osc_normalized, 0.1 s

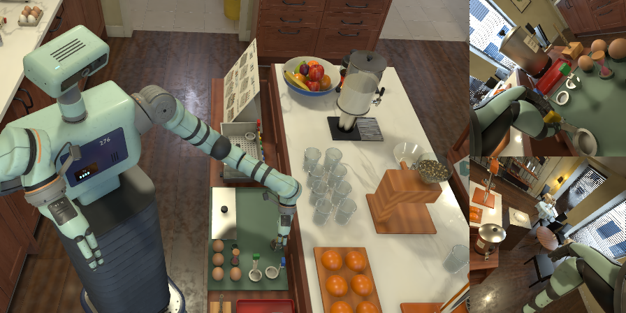R 432 -182 736, 0 0 -100, 100 0 0, 81, tips 13 -10 103, 18 89 104, 3 90 105. L 449 436 113, 0 0 -100, -74 68 0, 18, tips 13 -24 104, 17 -54 105, 3 -54 105. Base. Camera 880 -260 1420, -47 47 -74, 66 75 5

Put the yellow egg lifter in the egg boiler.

[0.000, 0.000, 0.000, 0.000, 0.000, 0.000, -1.00, 0.000, 0.000, 0.000, 0.000, 0.000, 0.000, 0.000, 0.000, 0.000, 0.000, 0.000, 0.000, 0.000, 0.000, 0.000, 0.74, 0.000, -0.006, 0.000, 0.000, 0.009, 0.000, 0.000, 0.010, 0.000, 0.000, 0.000, 0.000]
